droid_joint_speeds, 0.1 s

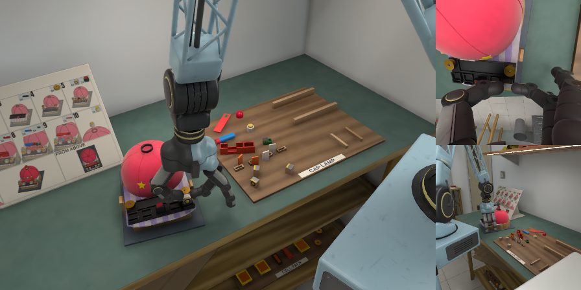R joints -32 29 -14 133 46 16 95, 514 186 72, 8 12 -99, -49 -86 -14, 13, tips 0 -21 156, 30 95 176, 0 15 157, -30 95 176. Torso joints 553. Camera 77 481 656, 56 -52 -64, -71 -70 -6

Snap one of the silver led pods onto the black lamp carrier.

[-0.12, -0.10, -0.14, 0.02, -0.11, 0.10, 0.11, 1.00, 0.000, 0.000, 0.000, 0.000, 0.000, 0.000, 0.000, 0.000, 0.000, 0.000, 0.000, 0.000, 0.001]
